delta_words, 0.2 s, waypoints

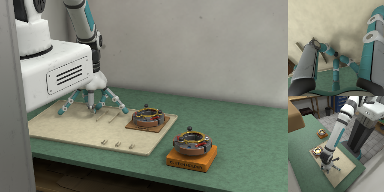R -189 655 1537, 0 100 -1, 3 1 100, 21, tips 0 -19 133, 111 -36 131, 11 15 133, -11 15 132, -112 -37 129. Base. Camera 667, -1 37 93, 100 2 0

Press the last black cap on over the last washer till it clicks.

R down 7 tipaway 0 open 1t500501500i503499496m500500500r500500500l500500500 B500500500
